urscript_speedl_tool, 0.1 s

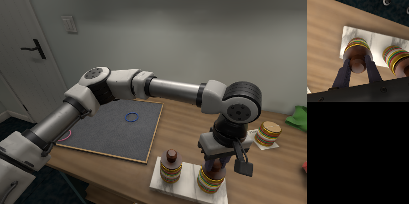R 167 404 235, 0 100 0, -98 0 -19, 31. Base. Camera 538, -1 60 80, 100 2 0

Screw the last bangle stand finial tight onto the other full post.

speedl(in_tool([0.000, 0.000, 0.000, 0.00, 0.00, 2.08]), a=5)
rq_move(202)
set_base([0.000, 0.000, 0.00])
